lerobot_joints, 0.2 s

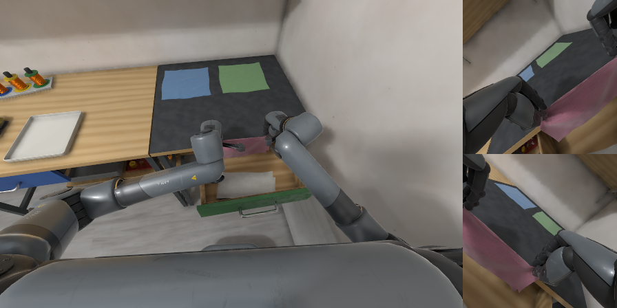R joints 3 30 -26 121 8 -65 28, 546 -166 866, 18 4 -98, 96 20 19, 0, tips 15 35 123, 24 48 124, 6 46 123, -14 43 56. L joints 32 37 -65 118 -5 -84 81, 520 32 865, 20 1 -98, -98 -4 -20, 0, tips 18 -39 122, 24 -53 125, 6 -46 123, -14 -43 56. Torso joints 648. Base. Head -3 57. Camera 120 -4 1389, 54 -3 -84, -5 -100 0
{"right_j1.pos": 3.1, "right_j2.pos": 30.2, "right_j3.pos": -25.6, "right_j4.pos": 121.4, "right_j5.pos": 8.2, "right_j6.pos": -64.8, "right_j7.pos": 28.3, "right_grip.pos": 0, "right_thumb_x.pos": 15.5, "right_thumb_y.pos": 34.5, "right_thumb_z.pos": 123.1, "right_index_x.pos": 23.5, "right_index_y.pos": 48.0, "right_index_z.pos": 124.1, "right_middle_x.pos": 5.6, "right_middle_y.pos": 45.9, "right_middle_z.pos": 123.5, "right_ring_x.pos": -13.5, "right_ring_y.pos": 42.6, "right_ring_z.pos": 56.1, "left_j1.pos": 31.8, "left_j2.pos": 36.9, "left_j3.pos": -65.4, "left_j4.pos": 117.6, "left_j5.pos": -4.5, "left_j6.pos": -83.6, "left_j7.pos": 80.9, "left_grip.pos": 0, "left_thumb_x.pos": 18.2, "left_thumb_y.pos": -38.7, "left_thumb_z.pos": 122.0, "left_index_x.pos": 24.0, "left_index_y.pos": -53.1, "left_index_z.pos": 124.7, "left_middle_x.pos": 5.6, "left_middle_y.pos": -45.5, "left_middle_z.pos": 123.4, "left_ring_x.pos": -13.6, "left_ring_y.pos": -42.8, "left_ring_z.pos": 56.1, "t1.pos": 648.3, "forward.pos": 0.0, "left.pos": 0.0, "turn_left.pos": 0.0, "pan.pos": -2.9, "tilt.pos": 57.3}

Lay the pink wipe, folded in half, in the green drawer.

{"right_j1.pos": 1.7, "right_j2.pos": 29.6, "right_j3.pos": -26.4, "right_j4.pos": 119.3, "right_j5.pos": 6.4, "right_j6.pos": -61.4, "right_j7.pos": 28.4, "right_grip.pos": 0, "right_thumb_x.pos": 20.6, "right_thumb_y.pos": 65.3, "right_thumb_z.pos": 109.6, "right_index_x.pos": 22.6, "right_index_y.pos": 31.5, "right_index_z.pos": 116.3, "right_middle_x.pos": 5.6, "right_middle_y.pos": 33.5, "right_middle_z.pos": 115.7, "right_ring_x.pos": -13.4, "right_ring_y.pos": 42.5, "right_ring_z.pos": 56.5, "left_j1.pos": 31.4, "left_j2.pos": 37.1, "left_j3.pos": -67.3, "left_j4.pos": 115.4, "left_j5.pos": -6.5, "left_j6.pos": -81.3, "left_j7.pos": 83.0, "left_grip.pos": 0, "left_thumb_x.pos": 20.3, "left_thumb_y.pos": -64.0, "left_thumb_z.pos": 110.1, "left_index_x.pos": 23.0, "left_index_y.pos": -37.7, "left_index_z.pos": 117.8, "left_middle_x.pos": 5.6, "left_middle_y.pos": -33.1, "left_middle_z.pos": 115.2, "left_ring_x.pos": -13.4, "left_ring_y.pos": -42.3, "left_ring_z.pos": 56.4, "t1.pos": 648.8, "forward.pos": 0.0, "left.pos": 0.0, "turn_left.pos": 0.0, "pan.pos": -2.9, "tilt.pos": 57.3}
